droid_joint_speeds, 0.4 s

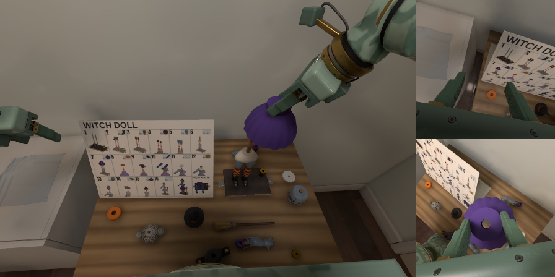R joints 78 58 -55 129 119 -102 -128, 415 -174 419, 31 36 -88, 76 -65 -1, 49. L joints 67 84 -62 122 101 -90 -114, 426 395 324, 35 0 -94, 1 -100 1, 67. Torso joints 390. Base. Head -3 52. Camera 124 -4 680, 61 -4 -79, -6 -100 0

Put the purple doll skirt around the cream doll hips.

[-0.21, -0.23, -0.15, -0.14, -0.44, 0.14, -0.07, 0.64, -0.01, 0.00, 0.00, 0.00, -0.01, 0.01, 0.00, 0.39, 0.003, 0.000, 0.000, 0.000, 0.00, 0.00]
